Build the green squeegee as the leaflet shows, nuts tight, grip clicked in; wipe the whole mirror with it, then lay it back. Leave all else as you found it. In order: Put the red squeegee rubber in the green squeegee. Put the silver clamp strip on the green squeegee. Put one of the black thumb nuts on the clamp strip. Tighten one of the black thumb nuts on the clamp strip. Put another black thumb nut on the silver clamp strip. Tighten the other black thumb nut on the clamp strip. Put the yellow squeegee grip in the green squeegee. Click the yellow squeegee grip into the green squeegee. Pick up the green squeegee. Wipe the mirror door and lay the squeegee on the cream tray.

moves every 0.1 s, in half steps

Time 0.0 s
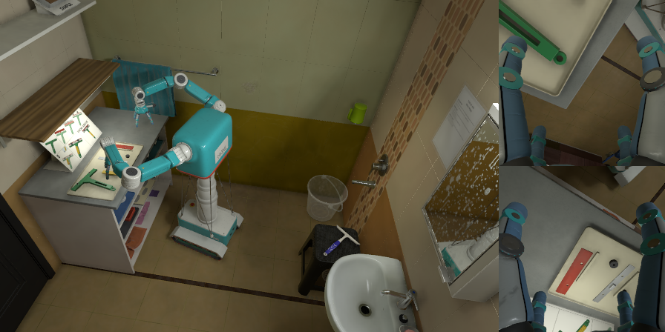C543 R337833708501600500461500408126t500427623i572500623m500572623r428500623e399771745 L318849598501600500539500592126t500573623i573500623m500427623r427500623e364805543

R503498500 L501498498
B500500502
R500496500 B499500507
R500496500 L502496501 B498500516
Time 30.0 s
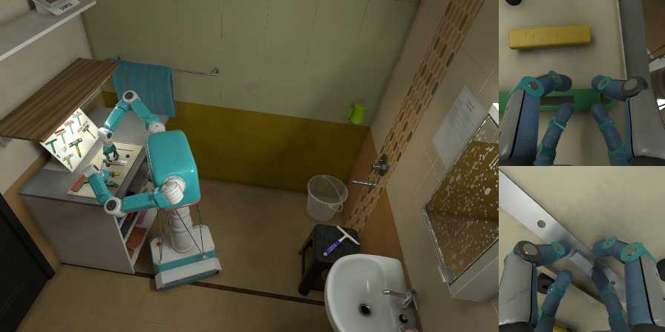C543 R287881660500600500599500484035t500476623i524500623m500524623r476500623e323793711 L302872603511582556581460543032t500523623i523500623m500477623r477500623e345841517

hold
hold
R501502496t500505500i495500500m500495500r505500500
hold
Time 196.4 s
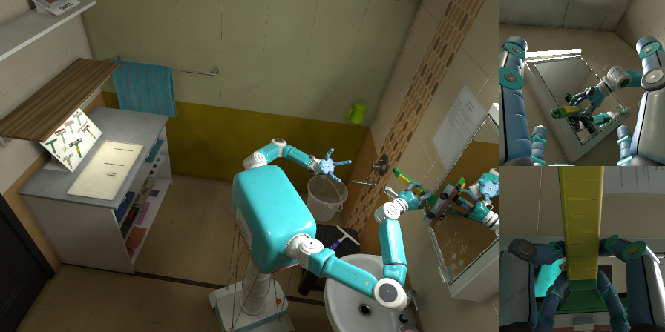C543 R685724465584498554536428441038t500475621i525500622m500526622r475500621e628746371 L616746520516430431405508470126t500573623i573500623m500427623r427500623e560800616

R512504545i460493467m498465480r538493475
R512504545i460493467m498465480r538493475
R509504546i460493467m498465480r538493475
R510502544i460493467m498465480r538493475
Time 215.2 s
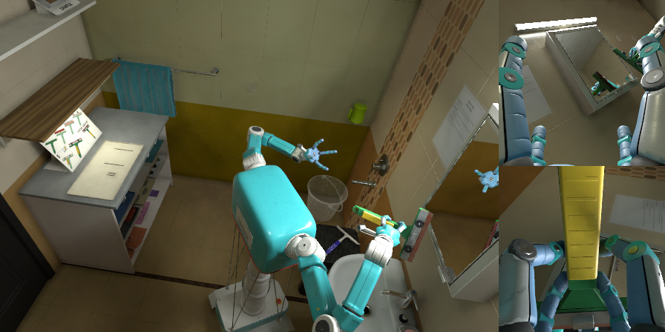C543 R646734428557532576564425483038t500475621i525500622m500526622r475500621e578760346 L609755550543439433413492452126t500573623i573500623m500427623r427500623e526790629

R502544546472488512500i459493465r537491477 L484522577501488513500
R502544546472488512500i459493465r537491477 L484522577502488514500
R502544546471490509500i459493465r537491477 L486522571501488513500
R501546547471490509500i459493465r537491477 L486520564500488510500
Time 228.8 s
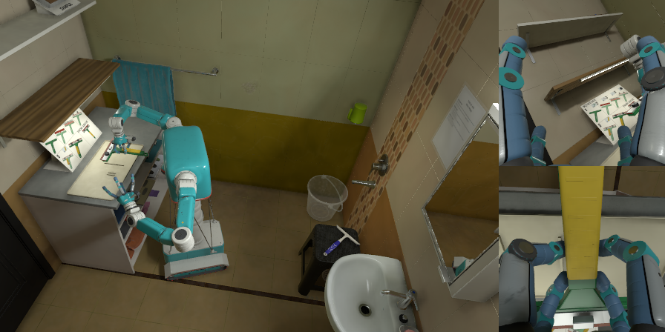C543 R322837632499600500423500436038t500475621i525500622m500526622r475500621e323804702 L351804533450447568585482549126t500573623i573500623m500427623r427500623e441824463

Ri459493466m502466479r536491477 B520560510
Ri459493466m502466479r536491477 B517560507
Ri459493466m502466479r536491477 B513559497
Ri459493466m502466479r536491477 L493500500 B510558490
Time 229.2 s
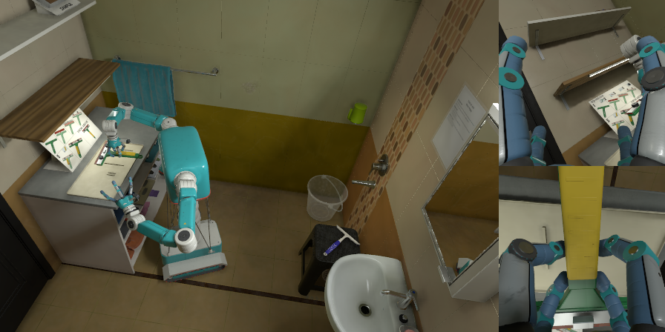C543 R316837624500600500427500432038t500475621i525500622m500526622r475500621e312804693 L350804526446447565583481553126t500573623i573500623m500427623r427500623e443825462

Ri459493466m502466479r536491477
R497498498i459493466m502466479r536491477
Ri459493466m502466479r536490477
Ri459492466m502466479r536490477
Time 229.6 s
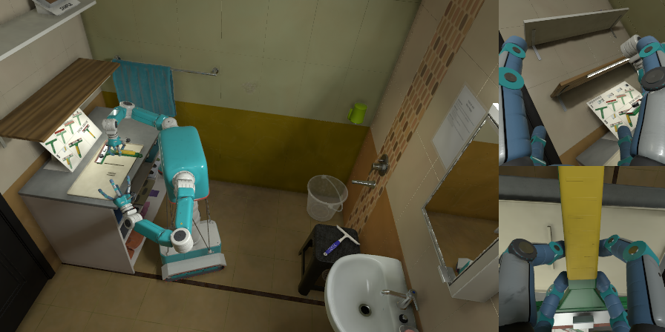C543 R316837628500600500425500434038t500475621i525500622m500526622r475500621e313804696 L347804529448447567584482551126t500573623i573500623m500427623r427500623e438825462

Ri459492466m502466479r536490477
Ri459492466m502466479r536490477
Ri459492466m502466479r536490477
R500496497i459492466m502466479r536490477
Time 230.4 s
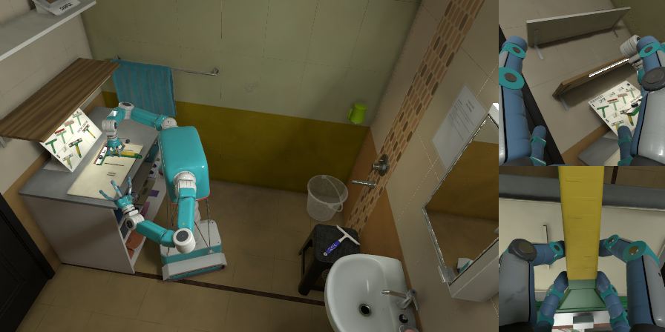C543 R315838625500600500426500432038t500475621i525500622m500526622r475500621e313804694 L349805527446448566583481553126t500573623i573500623m500427623r427500623e441825462

R475522494498504499500i459492466m502466479r536490477e506484509 L493498507
R457530484498508499500i459492466m502466478r536490476 L490500503500502500500
R439546472498508499500i459492466m502466479r536490476
R435552461498506499500i459492466m502466479r536490476 L496500495
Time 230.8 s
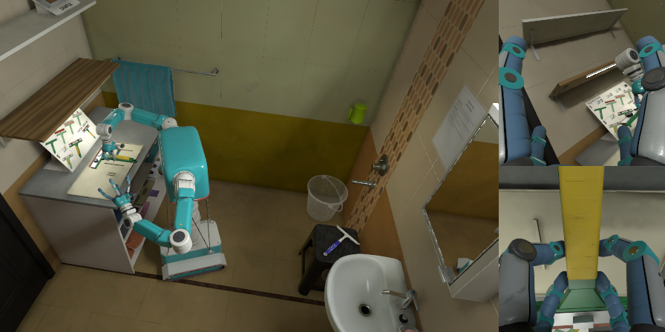C543 R307845623501600499423500437038t500475621i525500622m500526622r475500621e313806694 L346804530448448567584481551126t500573623i573500623m500427623r427500623e437827462

R434554455496506499500i459492466m502466478r536490476
R426558455497508498500i459492466m502466478r536490476 L501498496
R422560457498508499500i459492466m502466478r536490476
R425560457497508500500i459492466m502466478r536490476 L497500498500498500500
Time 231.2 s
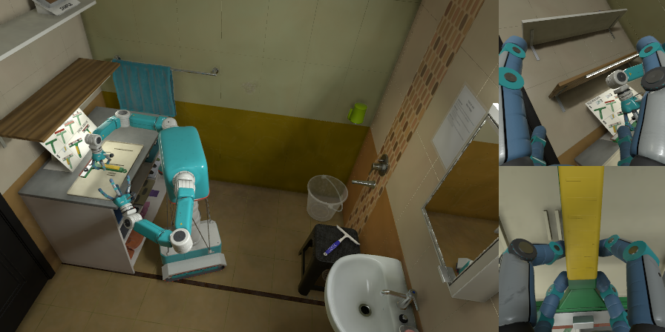C543 R290860613503600497419500442038t500475621i525500622m500526622r475500621e310814684 L347804529448448567584482551126t500573623i573500623m500427623r427500623e437826462

R434556458497506500500i459492466m502466478r536490476
R441552466497506500500i459492466m502466478r536490476 L498500496
R453546474497504500500i459492466m502466478r536490476 L495500497
R468540482498502499500i459492466m502466478r536490476
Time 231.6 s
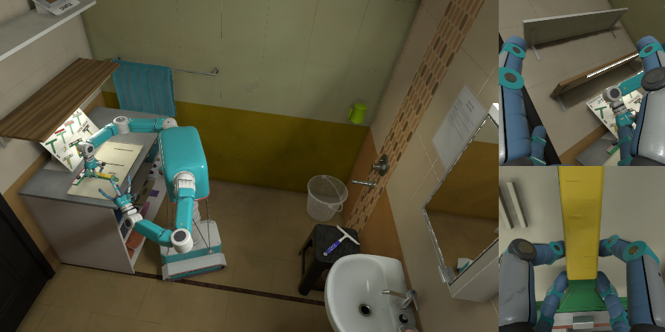C543 R279871607503600495417500445038t500475621i525500622m500526622r475500621e309820674 L347804529448448567584482551126t500573623i573500623m500427623r427500623e438826462

R482536487500502500500i459492466m502466478r536490476
R489536492i459492466m502466478r536490476
R493534495i459492466m502466478r536490476
R497528498i459492466m502466478r536490476
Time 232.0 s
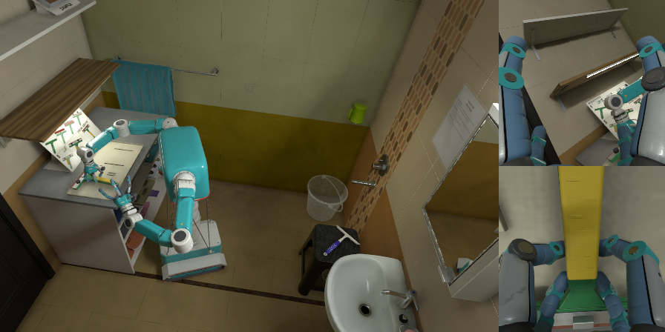C543 R278878606503600495416500445038t500475621i525500622m500526622r475500621e310824671 L347804529448448567584482551126t500573623i573500623m500427623r427500623e438826462

R497520498i459492466m502466478r536490476
Ri459492466m502466478r536490476
R497500498i459492466m502466478r536490476
Ri459492466m502466478r536490476
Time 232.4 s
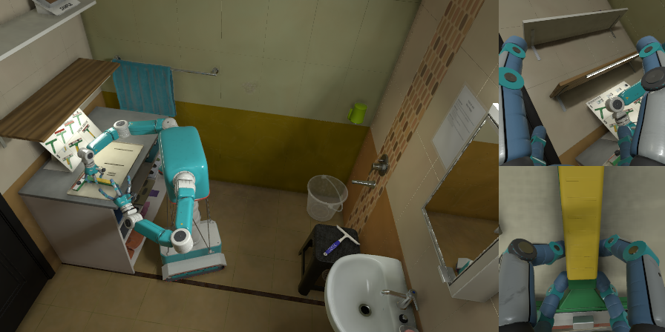C543 R278881606503600495416500445038t500475621i525500622m500526622r475500621e310826671 L347804529448448567584482551126t500573623i573500623m500427623r427500623e438826462

Ri459492466m502466478r536490476
Ri459492466m502466478r536490476
Ri459492466m502466478r536490476
R496494499i459492466m502466478r536490476
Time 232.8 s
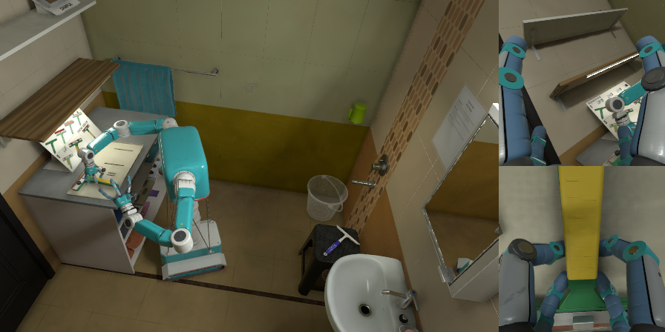C543 R278881606503600495416500446038t500475621i525500622m500526622r475500621e310826671 L347804529448448567584482551126t500573623i573500623m500427623r427500623e438826462

Ri459492466m502466478r536490476
Ri459492466m502466478r536490476
Ri459492466m502466478r536490476
Ri459492466m502466478r536490476
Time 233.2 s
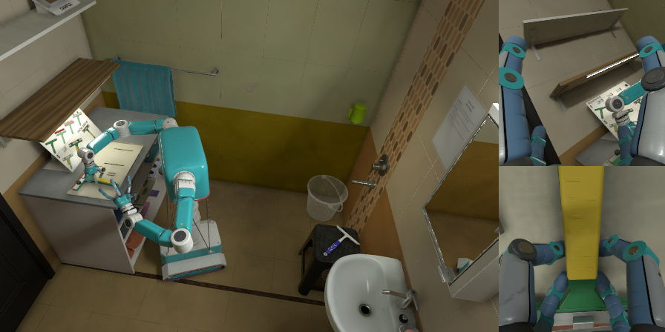C543 R278881606503600495416500446038t500475621i525500622m500526622r475500621e310826671 L347804529448448567584482551126t500573623i573500623m500427623r427500623e438826462

Ri459492466m502466478r536490476
R497502498i459492466m502466478r536490476
R497506498i459492466m502466478r536490476
R497508498i459492466m502466478r536490476
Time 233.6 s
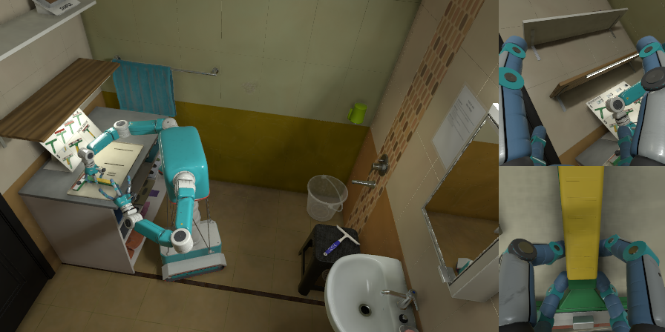C543 R278882606503600495416500446038t500475621i525500622m500526622r475500621e310826671 L347804529448448567584482551126t500573623i573500623m500427623r427500623e438826462

R497508498i459492466m502466478r536490476
Ri459492466m502466478r536490476
Ri459492466m502466478r536490476
Ri459492466m502466478r536490476
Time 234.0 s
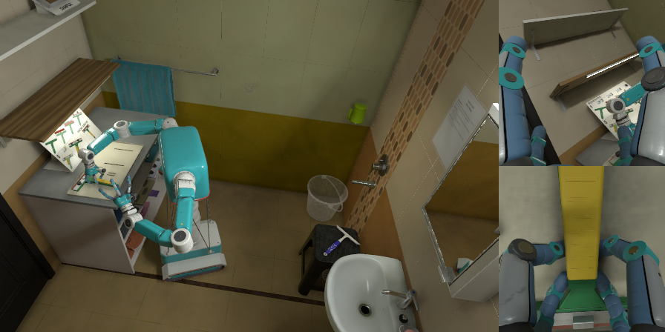C543 R278883606503600495416500446038t500475621i525500622m500526622r475500621e310827671 L347804529448448567584482551126t500573623i573500623m500427623r427500623e438826462

Ri459492466m502466478r536490476
R497500498t500523488i463494472m502471484r532493481
Rt500509496i484498493m501488495r513497495
Rt500499500i501500500m500501500r500500501
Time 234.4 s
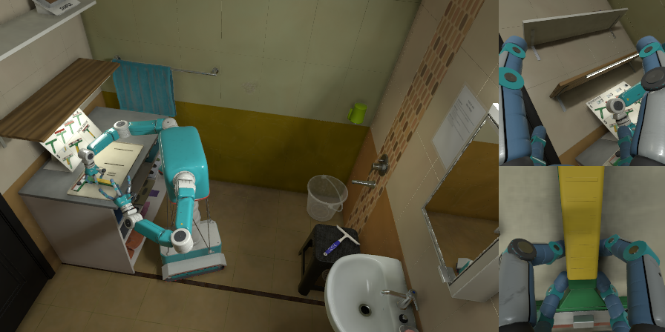C543 R278883606503600495416500446040t500474621i526500622m500527622r475500621e310827671 L347804529448448567584482551126t500573623i573500623m500427623r427500623e438826462

Rt500498500i502500500m500502500r498500500
Rt500497500i502500500m500502500r497500500
Rt500497500i503500500m500503500r496500500
Rt500491501i509500500m500508500r490500501
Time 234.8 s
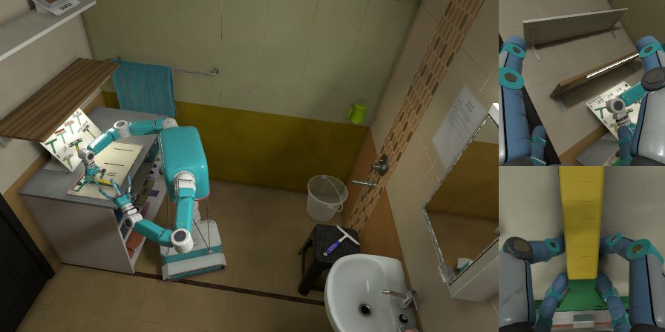C543 R278883606503600495416500446047t500470621i530500622m500530622r472500621e310827671 L347804529448448567584482551126t500573623i573500623m500427623r427500623e438826462

Rt500490502i510500501m500510501r488500502
Rt500494501r487500502
Ri503500500m500503500r487500502
Rr488500502
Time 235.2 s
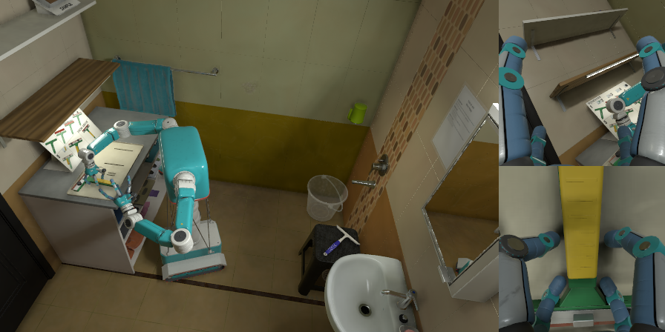C543 R278882606503600495416500446062t500463623i538500623m500538623r465500622e310826671 L347804529448448567584482551126t500573623i573500623m500427623r427500623e438826462

R497490498m500499500r488500502
R497474498
R495454497498500499500r498500500
R495440497r505500499
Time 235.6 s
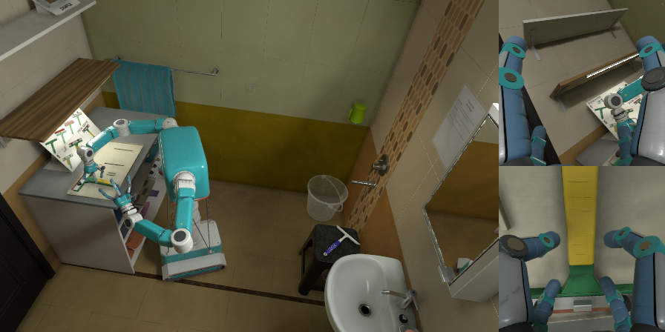C543 R278875606503600494416500446062t500463623i538500623m500538623r456500623e310824671 L347804529448448567584482551126t500573623i573500623m500427623r427500623e438826462

R497438498r507500499
R497442498r505500500
R497452498
R495464497
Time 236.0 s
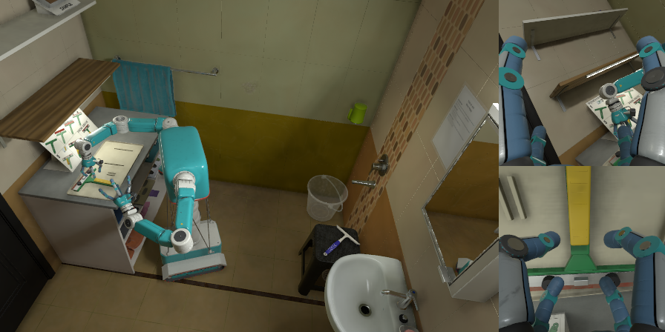C543 R278864606503600494416500446062t500463623i538500623m500538623r462500623e309817672 L347804529448448567584482551126t500573623i573500623m500427623r427500623e438826462

R495482497
hold
hold
R504494508t500496500i504500500m500504500r496500500
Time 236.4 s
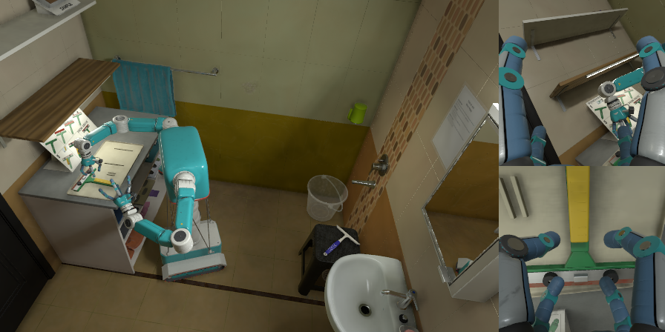C543 R278863606503600494416500446062t500462623i538500623m500538623r462500623e309816671 L347804529448448567584482551126t500573623i573500623m500427623r427500623e438826462

R513490516t500488500i512500500m500512500r488500500
R521484529t500486500i514500500m500515500r486500500
R528480540m500511500
R538474549t500495500i506500500
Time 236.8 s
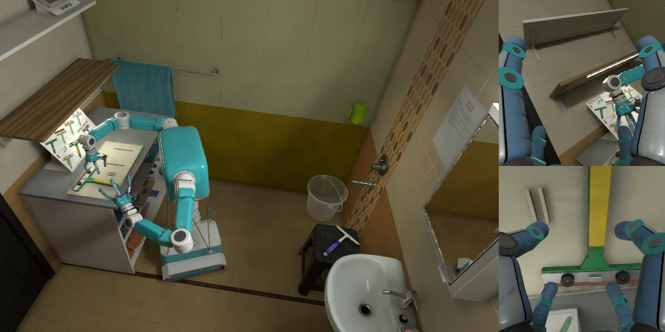C543 R284859614503600494416499446089t500449623i551500623m500551623r449500623e310815680 L347804529448448567584482551126t500573623i573500623m500427623r427500623e438826462

R544472558
R546470560
R543470557
R537476548
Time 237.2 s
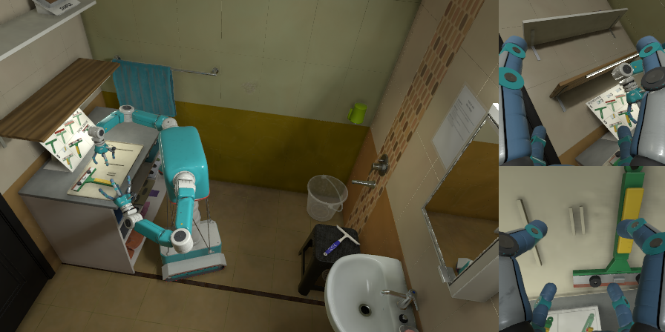C543 R293854626503600494416499446091t500448623i552500623m500552623r448500623e313812696 L347804529448448567584482551126t500573623i573500623m500427623r427500623e438826462

R529480538
R520484527
R510490517
R504494508
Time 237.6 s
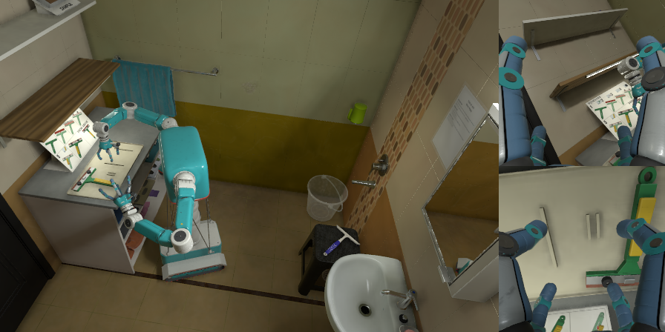C543 R298851633503600494416499446091t500448623i552500623m500552623r448500623e316810703 L347804529448448567584482551126t500573623i573500623m500427623r427500623e438826462

hold
hold
hold
hold
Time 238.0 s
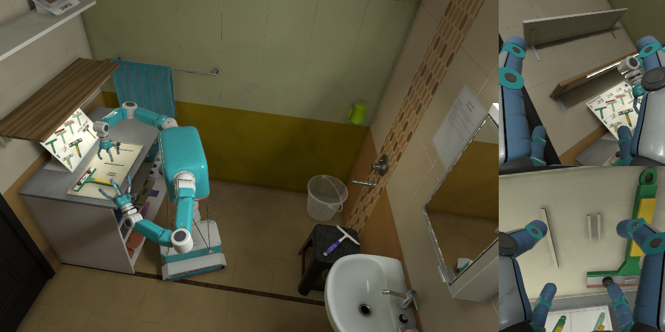C543 R298850633503600495416500446091t500448623i552500623m500552623r448500623e316810704 L347804529448448567584482551126t500573623i573500623m500427623r427500623e438826462

hold
hold
hold
hold
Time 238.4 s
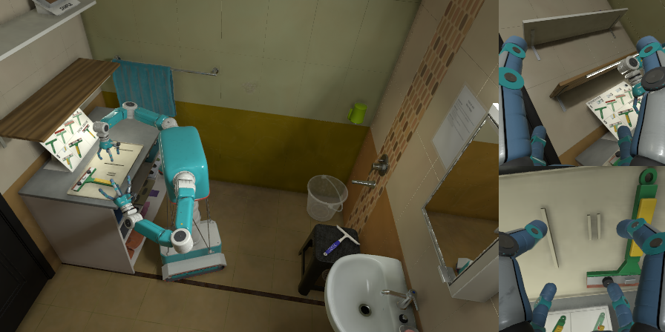C543 R298850633503600495416500446091t500448623i552500623m500552623r448500623e316810703 L347804529448448567584482551126t500573623i573500623m500427623r427500623e438826462

hold
hold
hold
hold
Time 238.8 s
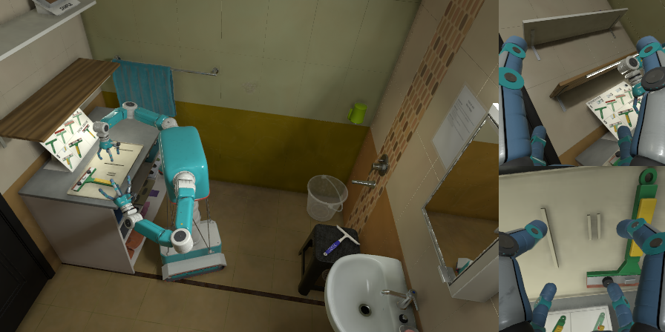C543 R298850633503600495416500446091t500448623i552500623m500552623r448500623e316810703 L347804529448448567584482551126t500573623i573500623m500427623r427500623e438826462

hold
hold
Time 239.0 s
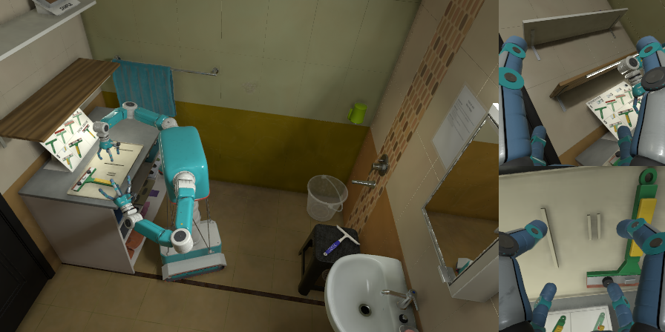C543 R298850633503600495416500446091t500448623i552500623m500552623r448500623e316810703 L347804529448448567584482551126t500573623i573500623m500427623r427500623e438826462

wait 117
R498500496
done
